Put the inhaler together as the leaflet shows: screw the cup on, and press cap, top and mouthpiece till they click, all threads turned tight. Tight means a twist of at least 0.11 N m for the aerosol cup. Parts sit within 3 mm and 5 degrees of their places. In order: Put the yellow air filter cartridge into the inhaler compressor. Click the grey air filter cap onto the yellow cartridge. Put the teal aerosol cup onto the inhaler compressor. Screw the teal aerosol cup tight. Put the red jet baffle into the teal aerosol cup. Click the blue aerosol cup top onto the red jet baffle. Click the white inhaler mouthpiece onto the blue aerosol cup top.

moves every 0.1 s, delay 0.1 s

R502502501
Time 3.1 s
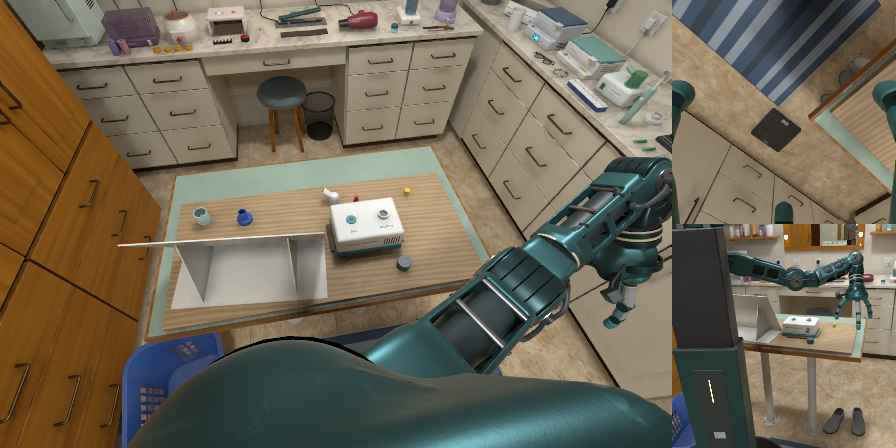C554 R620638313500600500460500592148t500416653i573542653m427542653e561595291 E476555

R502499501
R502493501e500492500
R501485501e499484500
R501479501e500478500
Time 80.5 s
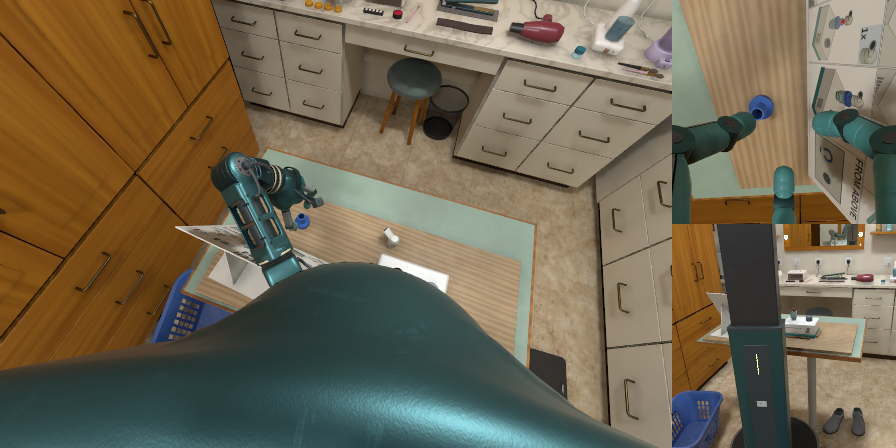C562 R474669350509600504413509451053t500465652i530517652m470517652e484637282 E509563

R502547536498501506500
R503550525499495505500
R503550516499491504500
R503542507500491503500
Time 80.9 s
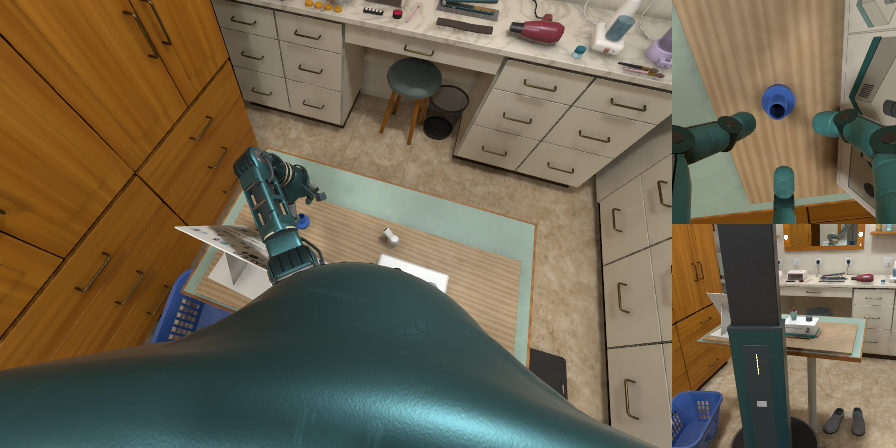C562 R473689363502600500414501449053t500465652i530517652m470517652e483631293 E509563

R502530503501492502500
R501517501501495501500
hold
R501502500
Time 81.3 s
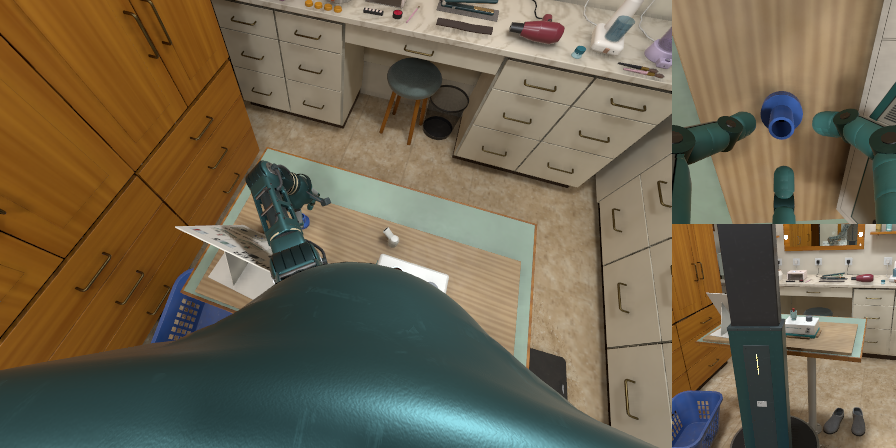C562 R474699364500600500419500441053t500465652i530517652m470517652e484631294 E509563

hold
R500503500t500503500i498499500m502499500
R500507501500501500500t500502500m501499500
R500512502500502500500t500505499i494496499m506497499
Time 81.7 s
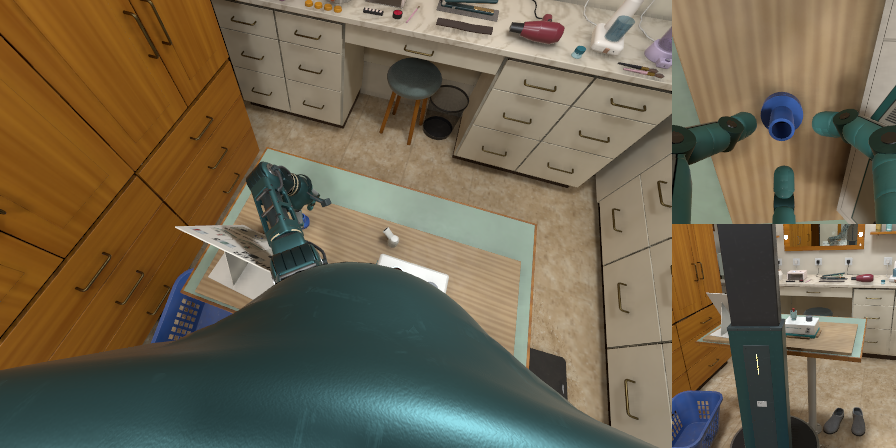C562 R474700364500600500419500441051t500467652i529517652m470517652e484631294 E509563

R500517502t500502500i498499500m503499500
R500518502500501500500t500503499i497498499m503498499
R500516501t500500501i501500501m500500501
R500512501
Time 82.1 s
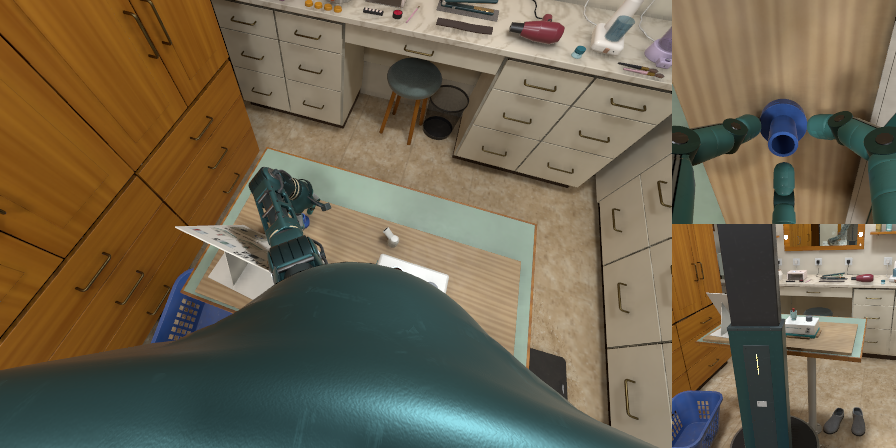C562 R474706365500600500418500443043t500470652i526515652m474515651e483629297 E509563

hold
hold
hold
hold
Rt500507500i495497500m505497500
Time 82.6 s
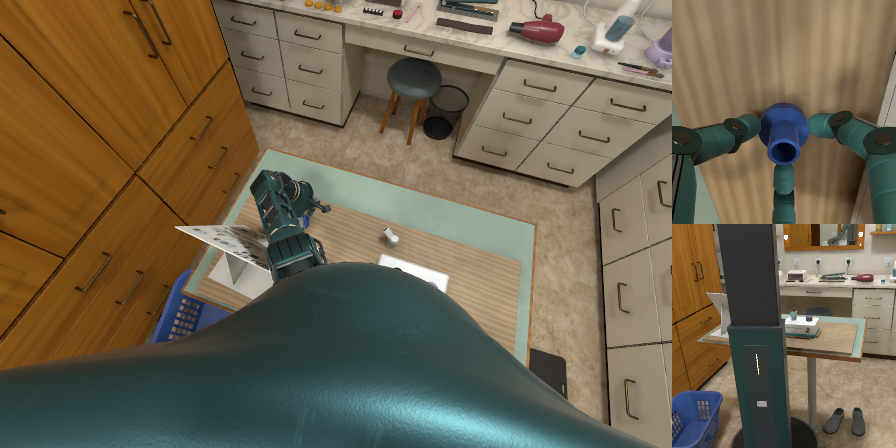C562 R474708365500600500418500443045t500470653i527516653m473515653e482628298 E509563

R500502501500499500500t500512500i490494500m510494500
R500502501500498500500t500513500i489494500m511494500
Rt500506500i489494500m511494500
R500502501500499500500t500506499i494497499m505497499
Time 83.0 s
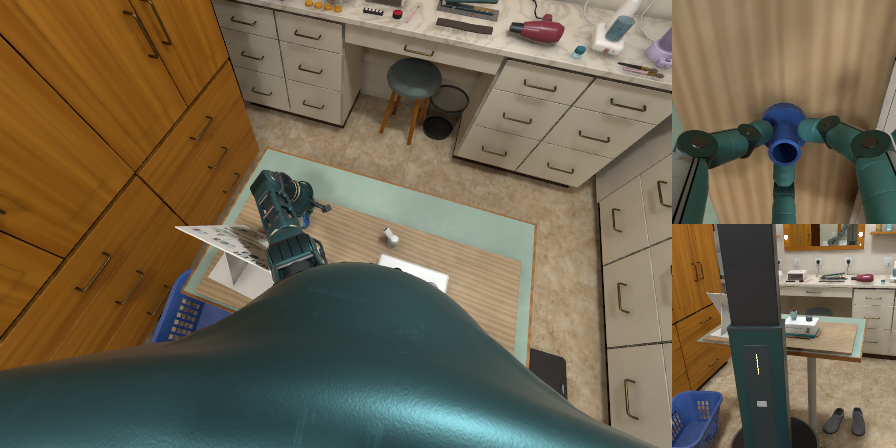C562 R474708365500600500419500442023t500481653i518510653m482510653e483628298 E509563

Rt500506498i494496497m506496497
Rt500515493i483490490m517490490
Rt500521488i475486483m525485483
Rt500515492i483490489m518489489
Rt500512494i485491491m516491491
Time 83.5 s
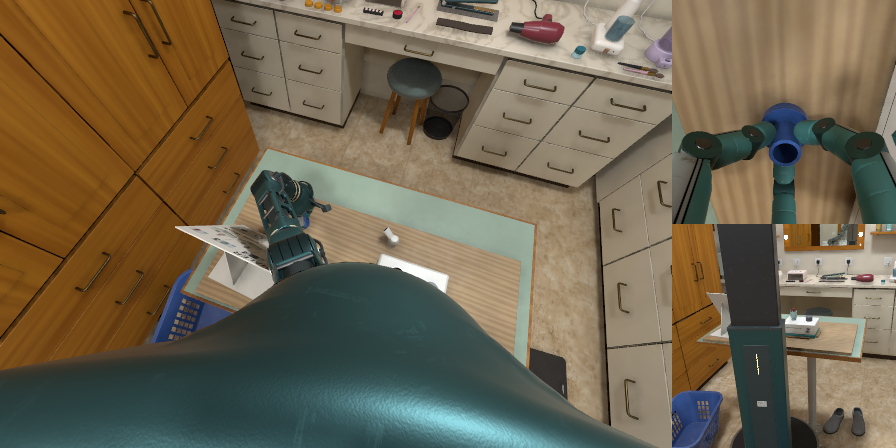C562 R474708365500600500419500441019t500483653i516509653m484509653e483628298 E509563

R499495500500501500500t500512494m517490490
R499483499500502500500t500513494i483490491m518489490
R499469496500504499500t500514493i483490490m518489489
R497456492501506499500t500515492i482489489m520488488
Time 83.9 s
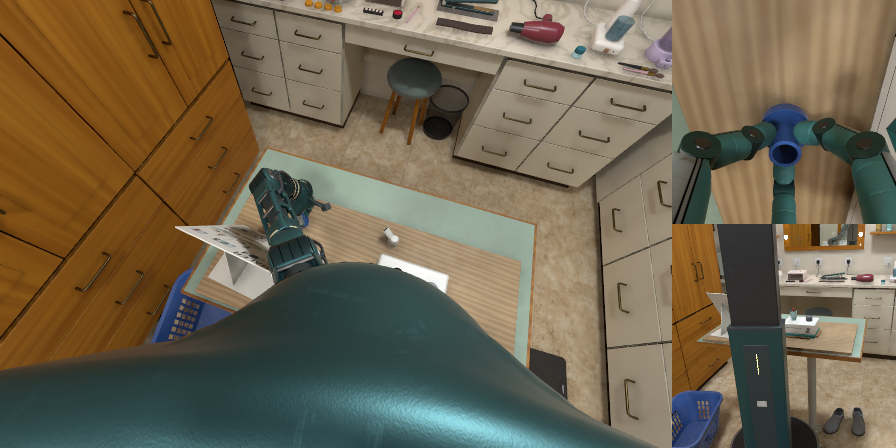C562 R474705365500600500418500442019t500484652i516509652m484509653e483629296 E509563

R495449484501505499500t500517491i479488487m522487486
R494447475500504499500t500519490i477487485m524486484
R495449467500501498500t500520489i476486484m525485483
R498454461500497498500
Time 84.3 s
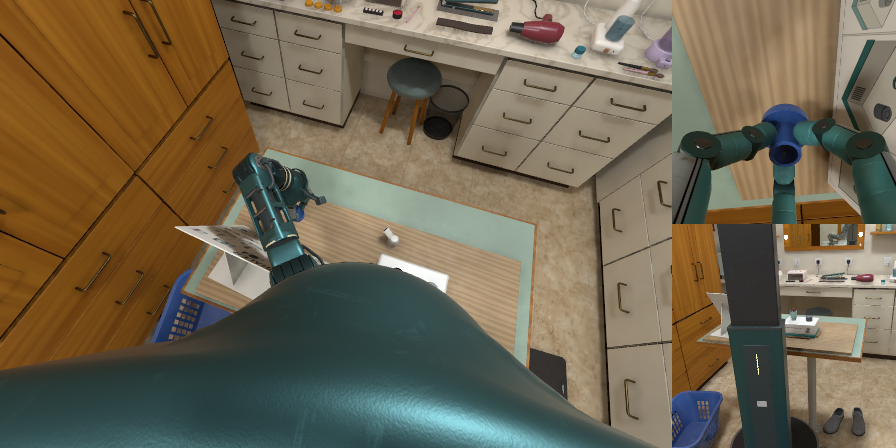C562 R472683358501600502414502449018t500484652i515509652m484509652e484634288 E509563

R507460458500493498500m526485483
R518467457499488499500
R531475458499486499500
R542484461499488500500
